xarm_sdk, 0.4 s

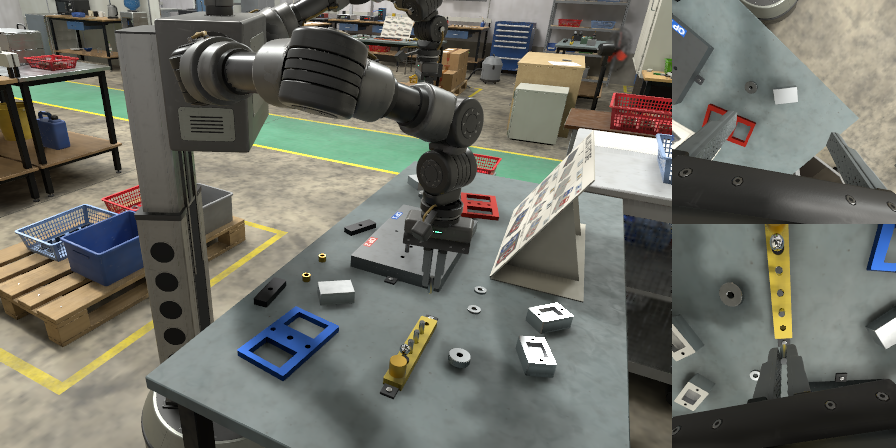R 498 -463 960, 0 0 -100, -95 31 0, 9. L 585 271 1125, 0 0 -100, 0 100 0, 110. Base. Camera 309 -1200 1422, 2 90 -44, 100 0 3
right.set_servo_cartesian([497.7, -462.8, 959.6, -179.8, 0.0, -108.2])
right.set_gripper_position(66)
left.set_servo_cartesian([585.0, 270.6, 1124.5, 180.0, -0.1, -180.0])
left.set_gripper_position(850)
base.move(0.0, 0.0, 0.0)

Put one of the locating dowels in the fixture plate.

right.set_servo_cartesian([515.5, -385.2, 991.3, -180.0, -0.1, -108.2])
right.set_gripper_position(0)
left.set_servo_cartesian([585.1, 270.8, 1124.7, 180.0, 0.0, -180.0])
base.move(0.1, 0.0, 0.0)
